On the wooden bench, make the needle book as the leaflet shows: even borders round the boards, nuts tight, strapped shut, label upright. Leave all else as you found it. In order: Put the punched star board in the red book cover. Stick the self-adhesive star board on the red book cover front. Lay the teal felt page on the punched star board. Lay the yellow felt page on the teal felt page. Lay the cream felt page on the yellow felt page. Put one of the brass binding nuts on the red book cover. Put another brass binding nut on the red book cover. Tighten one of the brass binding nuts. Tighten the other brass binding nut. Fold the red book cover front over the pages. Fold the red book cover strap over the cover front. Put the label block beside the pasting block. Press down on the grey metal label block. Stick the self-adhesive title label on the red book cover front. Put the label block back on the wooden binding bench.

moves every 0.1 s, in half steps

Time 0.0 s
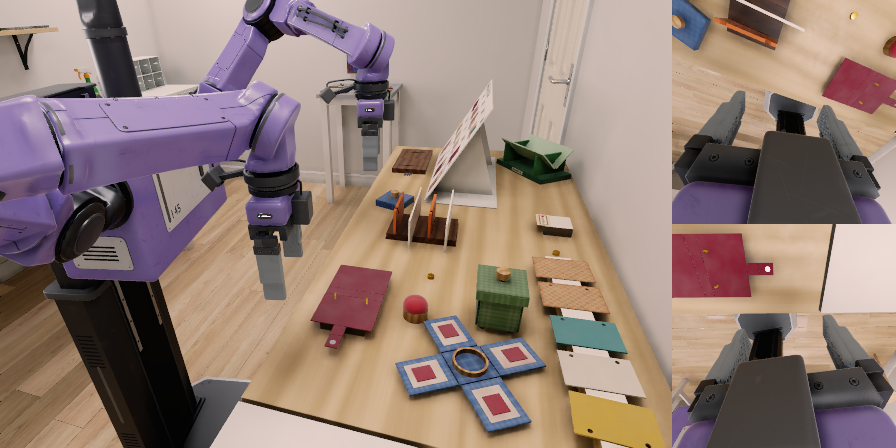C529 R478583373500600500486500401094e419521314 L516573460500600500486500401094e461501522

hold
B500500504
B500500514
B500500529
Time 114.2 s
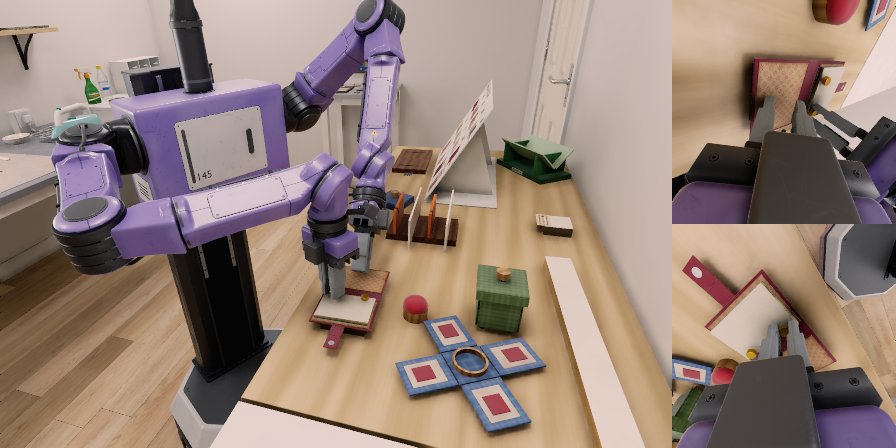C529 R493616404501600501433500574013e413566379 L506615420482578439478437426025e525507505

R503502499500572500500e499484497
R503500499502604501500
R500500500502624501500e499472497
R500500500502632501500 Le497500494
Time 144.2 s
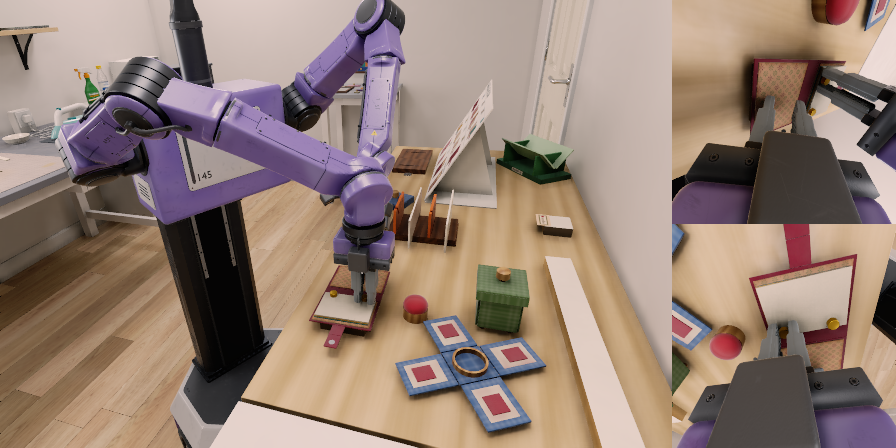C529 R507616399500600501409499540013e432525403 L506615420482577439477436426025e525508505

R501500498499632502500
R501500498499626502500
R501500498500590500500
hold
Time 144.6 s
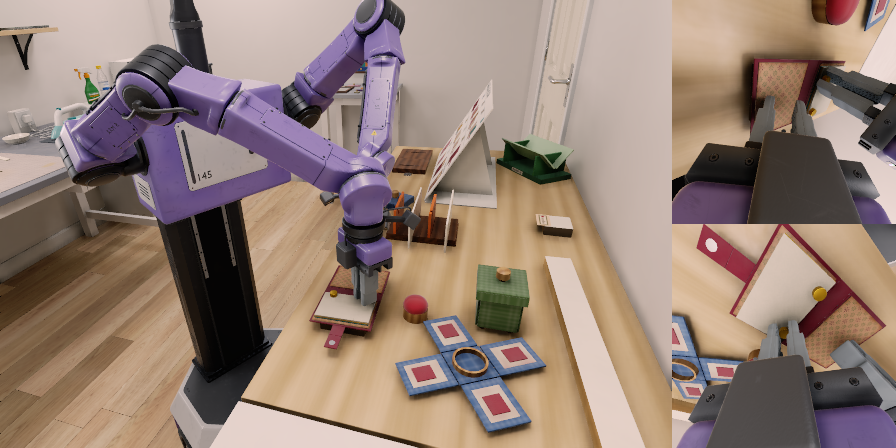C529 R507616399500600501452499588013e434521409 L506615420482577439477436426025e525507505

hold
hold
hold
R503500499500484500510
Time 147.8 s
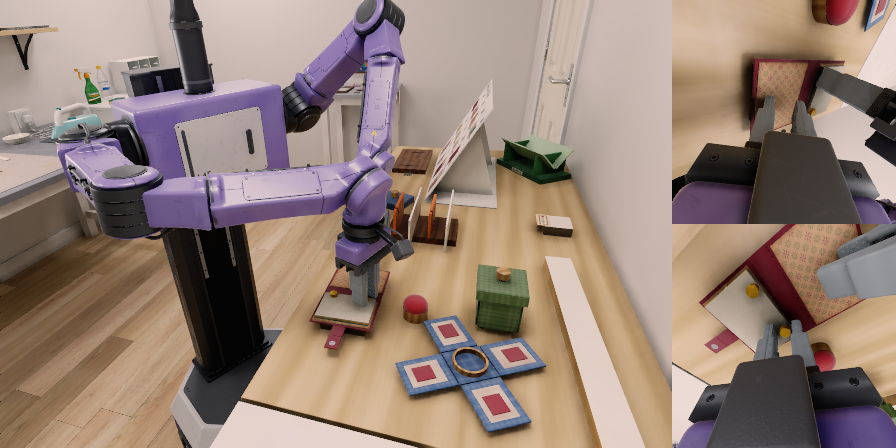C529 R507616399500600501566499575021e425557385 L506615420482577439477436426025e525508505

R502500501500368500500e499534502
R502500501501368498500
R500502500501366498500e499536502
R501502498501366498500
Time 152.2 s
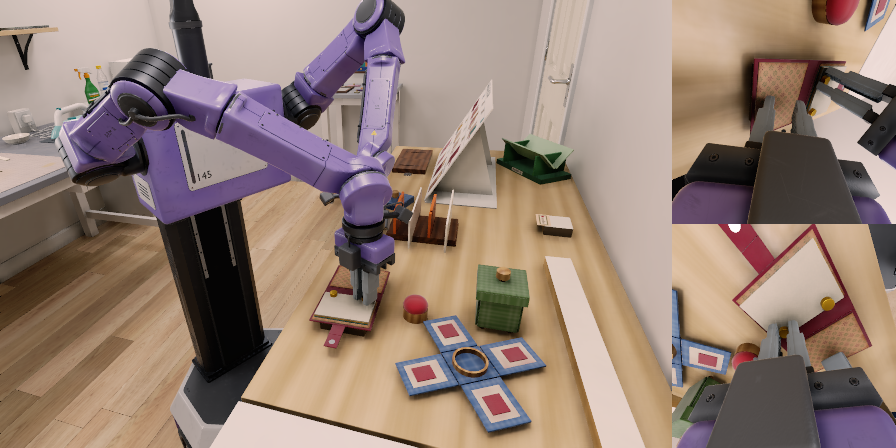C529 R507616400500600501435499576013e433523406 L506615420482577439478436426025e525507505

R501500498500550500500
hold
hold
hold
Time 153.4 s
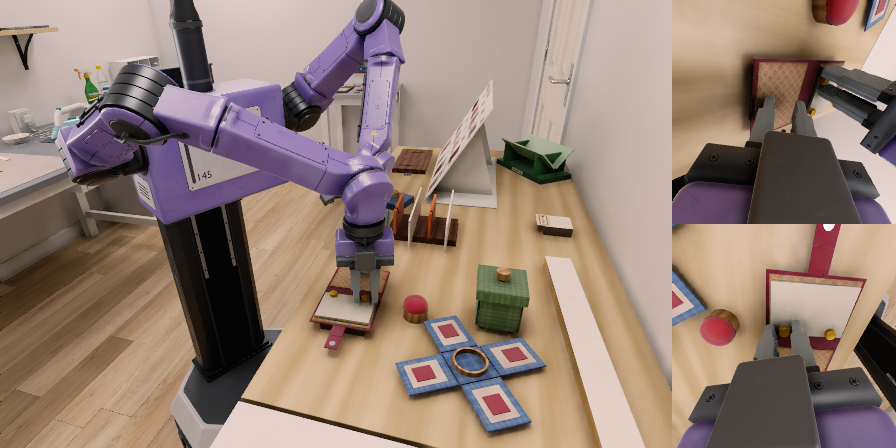C529 R507616399500600501400500493021e431527400 L506615420482577439478436426025e525507505

R501500498500360500500
R500500500501360498500
R501500498501360498500e487534470
R501502498500360500500
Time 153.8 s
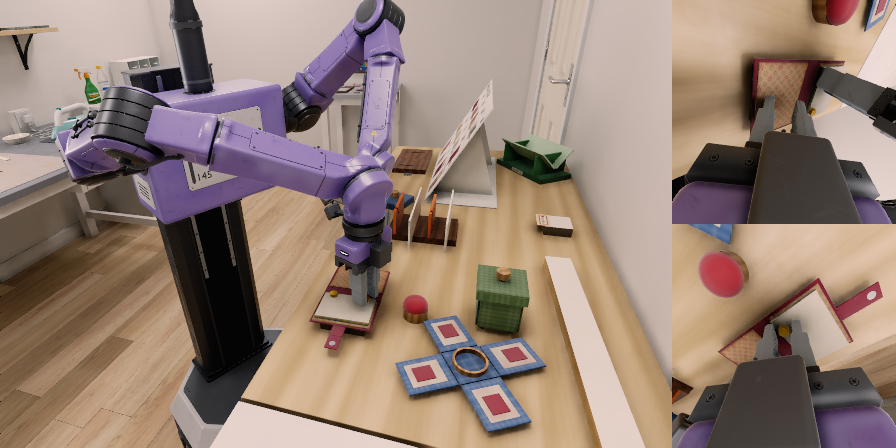C529 R507616399500600501438501421021e429532394 L506615420482577439478436426025e525507505

R501502498500360500500e489542474
R502502501500360500500
R500502500500360500500e490542476
R500502500500360500500
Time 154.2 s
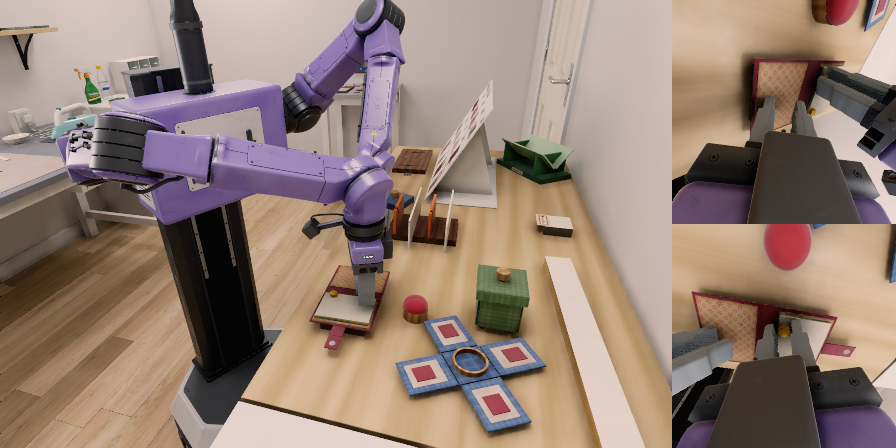C529 R507616400500600500517500401021e427539390 L506615420482577439478436426025e525508505

R501500498500360500500
R503500499501360498500e493538484
R503500499501360498500
R501502498500360500500e493544487
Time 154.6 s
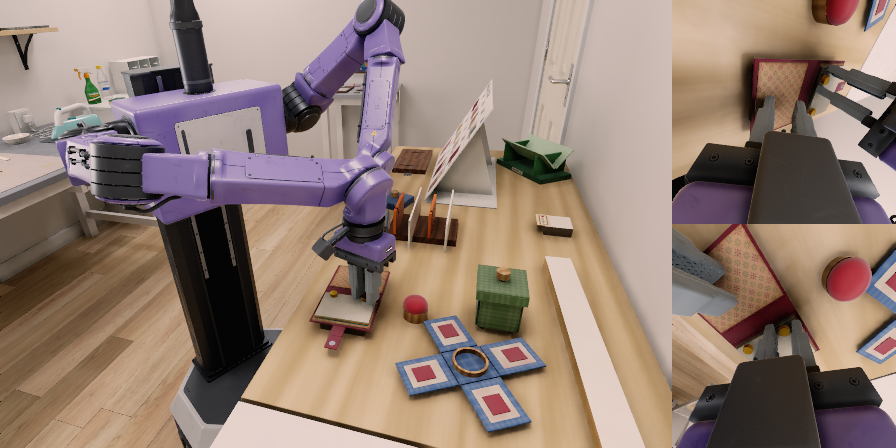C529 R507616399500600501584500446021e426545387 L506615420482577439478436426025e525507505

R501502498500360500500
R500502500500360500500
R501502498501360498500e495536493
R500500500501360498500
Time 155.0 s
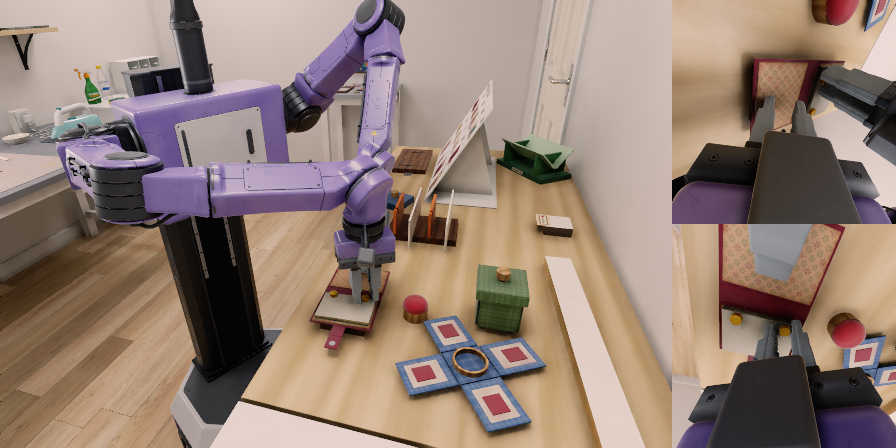C529 R507616399500600501597500526021e425552386 L506615420482577439478436426025e525508505

R501502498501360498500e497540494
R503502499500360500500
R503502499500360500500e497538501
R502500501501360498500
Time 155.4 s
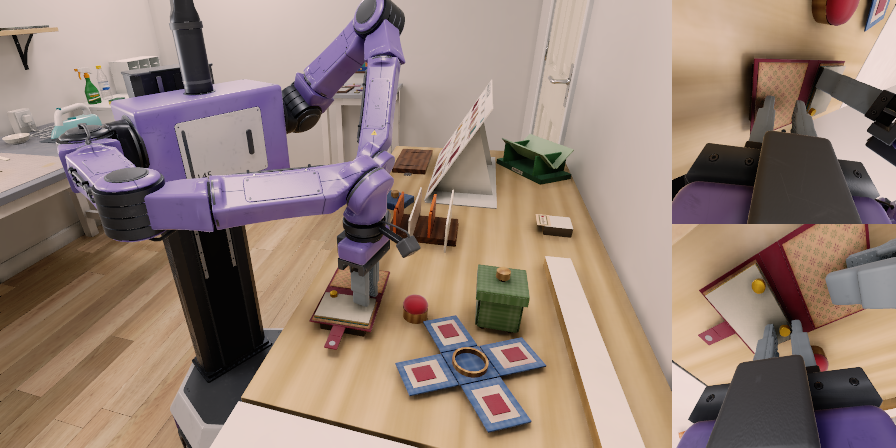C529 R508616399500600501546499589021e425558385 L506615420482577439478436426025e525508505

R500500500501360498500e496536500
R501502498501360498500
R500502500500360500500e502536505
R501502498500368500500
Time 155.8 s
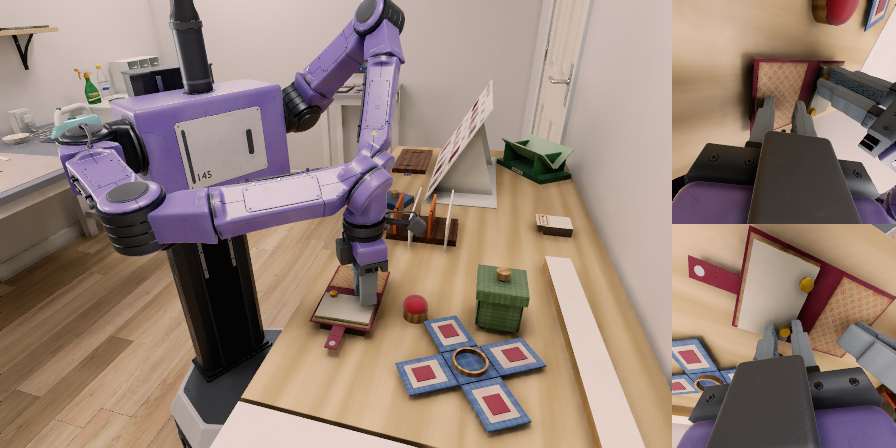C529 R507616399500600501475499597021e425563386 L506615420482577439478436426025e525507505

R500502500500406500500
R501502498500450500500
hold
hold
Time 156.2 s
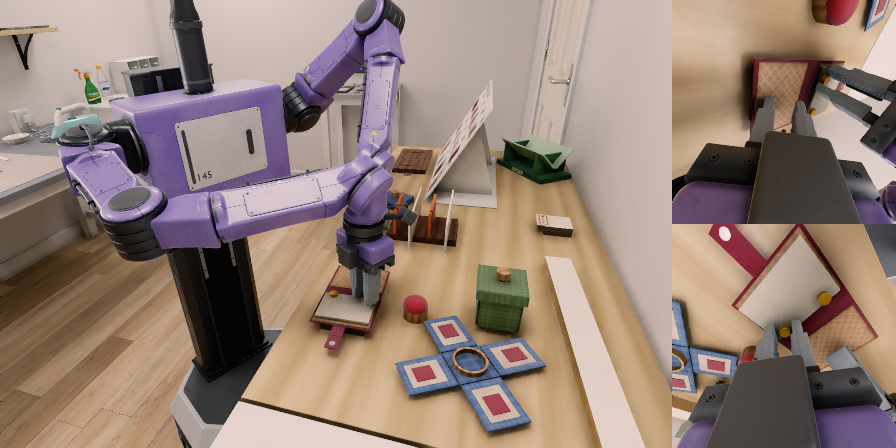C529 R507616399499600501438499578021e425566386 L506615420482577439478436426025e525507505

hold
hold
R501500498500516500479
R501500498500536500500e496498498
R501500498500572500500
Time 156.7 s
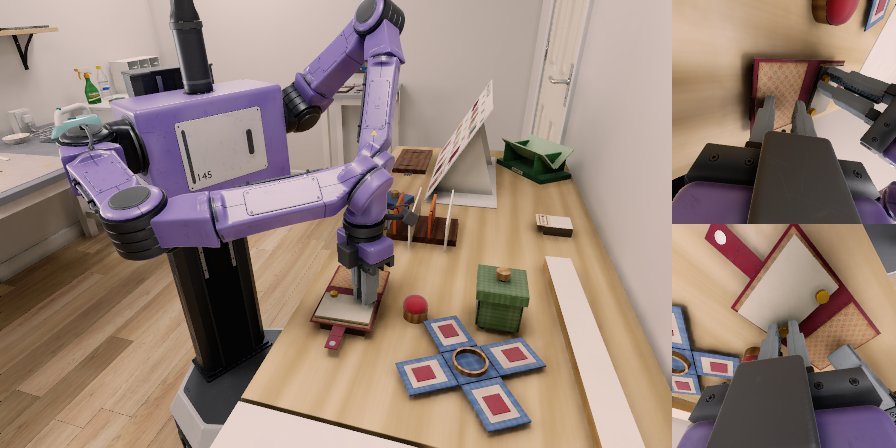C529 R507616399499600501441499581013e425566386 L506615420482577439478436426025e525507505

R501500498500606500500e496482495
R501500498500628500500
R501502498499638502500e497470496
R501500498499640502500
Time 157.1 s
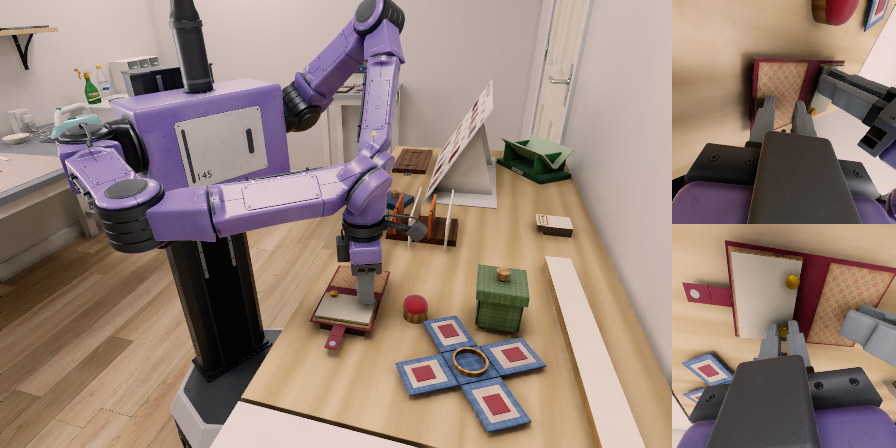C529 R507616400500600501509499600013e425562385 L506615420482577439478436426025e524507505

R501500498499640502500e503466499
R501500498499640502500
R501500498499640502500e505464503
R501500498499642502500
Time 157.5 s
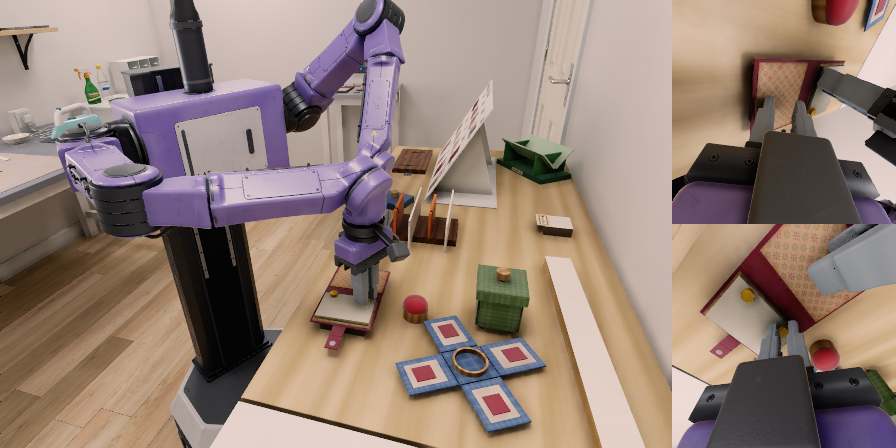C529 R507616400500600501580499561013e425555385 L506615420482577439478436426025e524507505

R501500498499642502500e504468505
R501500498499640502500
R499500497499640502500e503466506
R499500497499640502500
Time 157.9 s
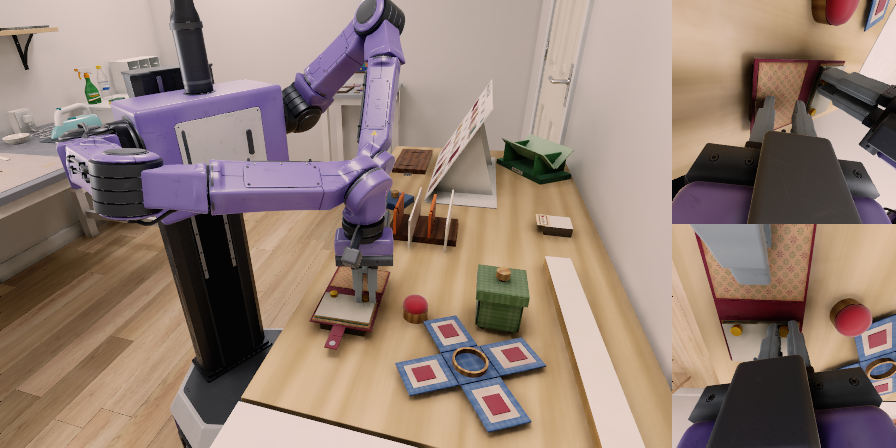C529 R508616400501600501598499482013e425549386 L506615420482577439477436426025e525508505

R499500497501640503500e508464511
R501502498501640503500
R501502498501640503500e510468515
R501502498499642502500
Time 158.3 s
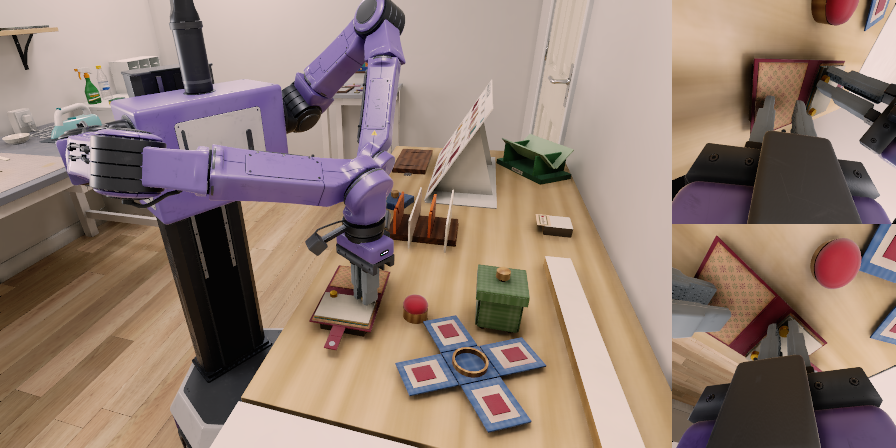C529 R508616400500600501553500415013e426543388 L506615420482577439477436426025e525508505

R501500498499642502500e507468516
R499500497499640502500
R498500499501640503500
R500500500499640502500e510464524
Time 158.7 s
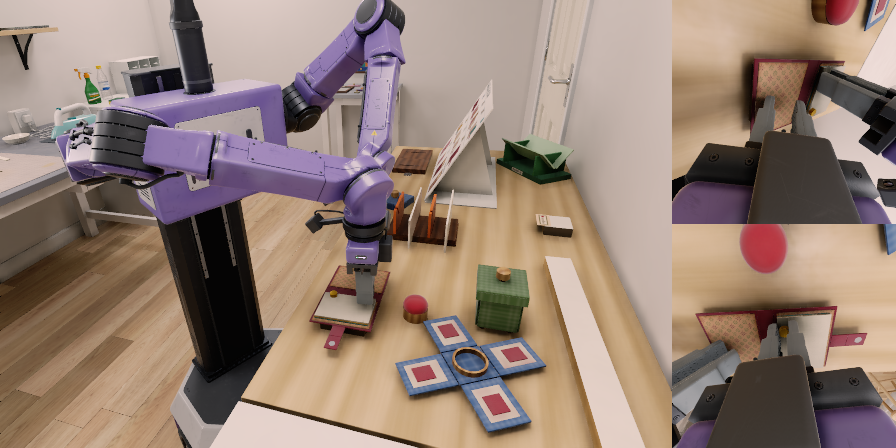C529 R507616399500600501472501404013e428537391 L506615420482577439477436426025e525508505

R500500500499640502500
R500500500499640502500
R500500500500640500500e510462531
R500500500500640500500
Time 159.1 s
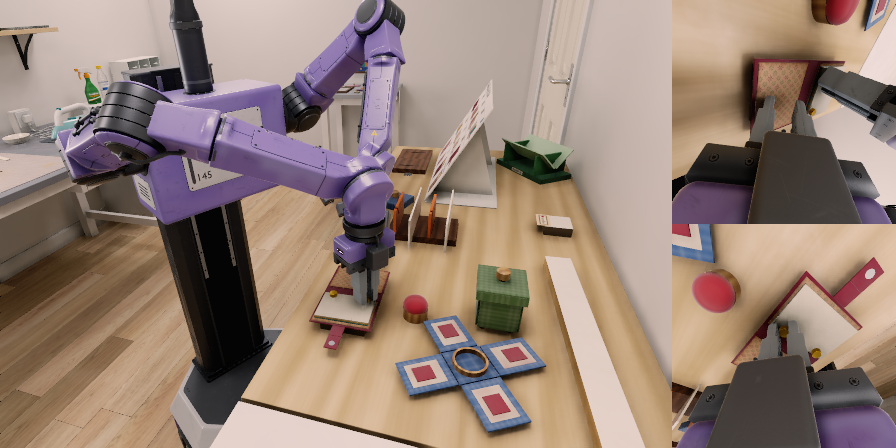C529 R507616399500600501410500456013e430530396 L506615420482577439477436426025e525508505

R500500500499640502500e512470532
R500500500499640502500
R500500500499640502500
R501500498500640500500e515474540
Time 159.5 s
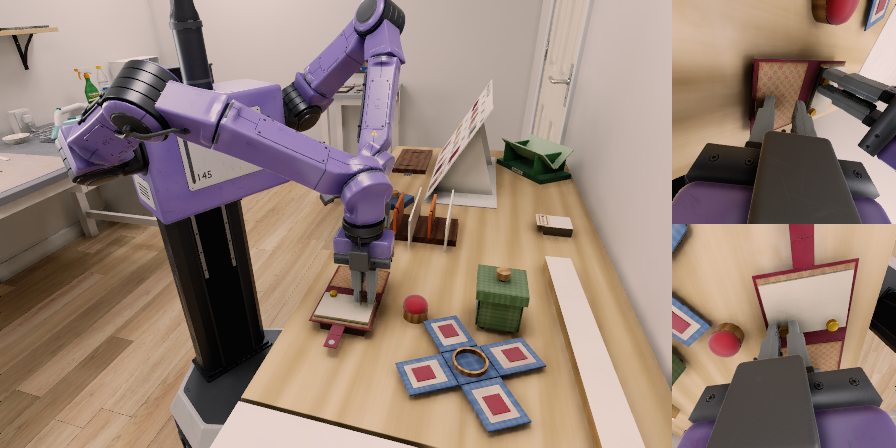C529 R507616399500600501404500527013e432525402 L506615420482577439477436426025e525507505

R501500498500634500500
R503500499500596500500
hold
hold
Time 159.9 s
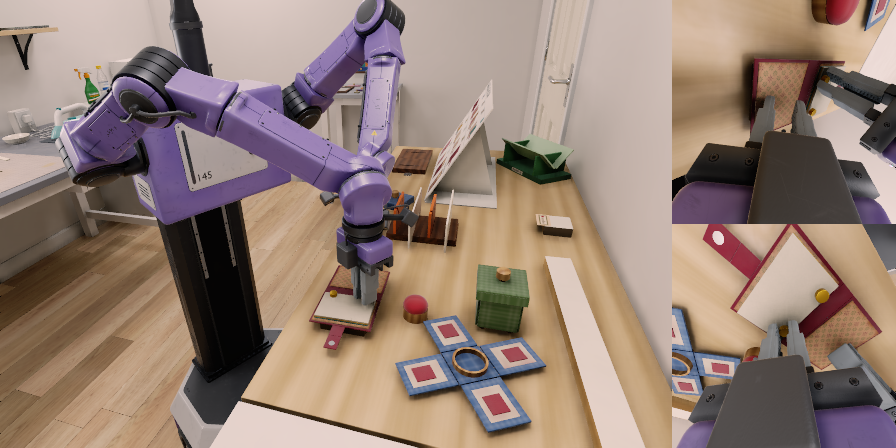C529 R507616400500600501445499583013e434522408 L506615420482577439477436426025e525508505

hold
hold
R501500498500486500510
R501500498500466500508
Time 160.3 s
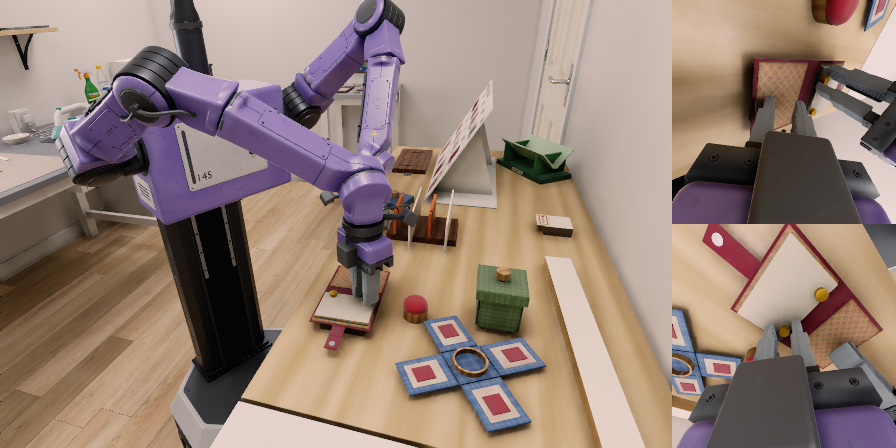C529 R507616399500600501443500582023e434522408 L506615420482577439477436426025e525508505

R501500498500428500500e490514472
R500500500500396500500
R501500498500376500500
R501502498500368500500e487530461
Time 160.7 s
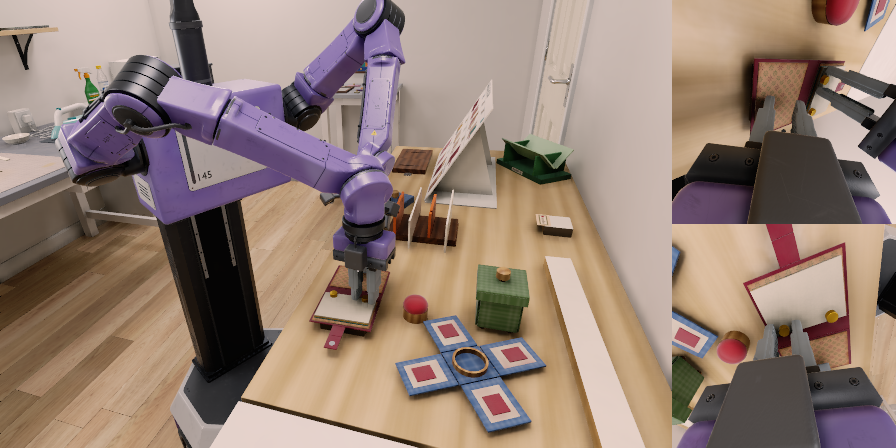C529 R507615399500600500406500535021e432524403 L506615420482577439478436426025e525507505

R501502498500366500500
R501500498501366498500
R501500498501366498500e487532465
R500502500500372500500
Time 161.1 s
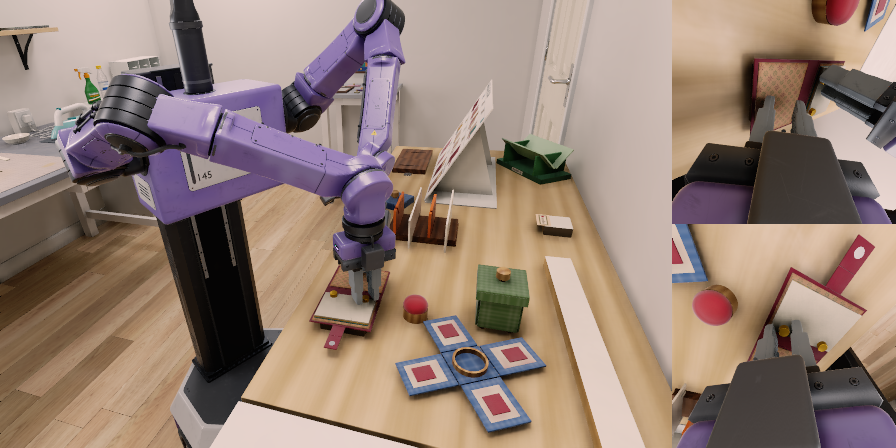C529 R507615399500600501409500458021e430529397 L506615420482577439478436426025e525507505

R501502498500410500500
R501500498500452500500
hold
R502500501
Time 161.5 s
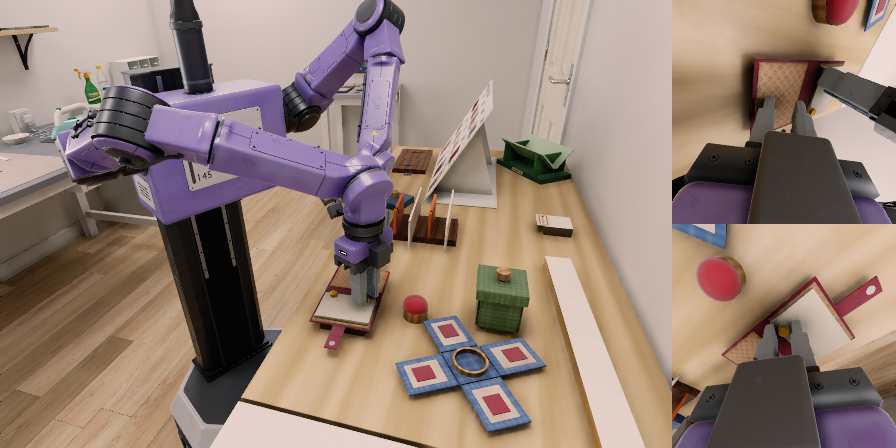C529 R507615399500600501426500432021e429532394 L506615420482577439478436426025e525507505

hold
hold
hold
R501502498500516500479
R501500498500536500500
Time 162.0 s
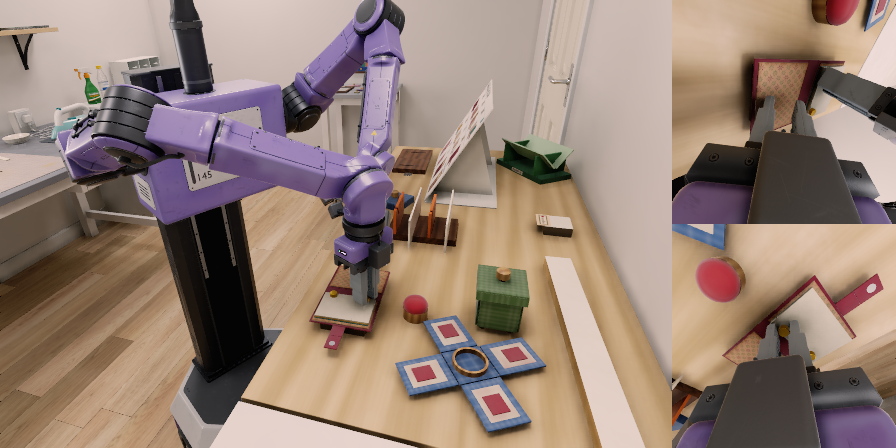C529 R507616399500600501423500436013e429532394 L506615420482577439478436426025e525507505

R501500498500572500500e507486513
R501500498500498500500 L501500498500500500500
hold
hold
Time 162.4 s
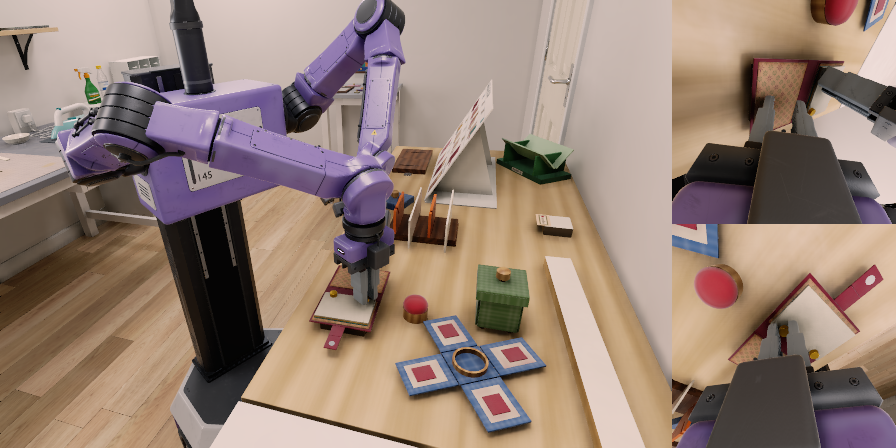C529 R508615399500600501420500440013e429531395 L506615420482577439478436426026e525508505

R500502500
hold
hold
hold
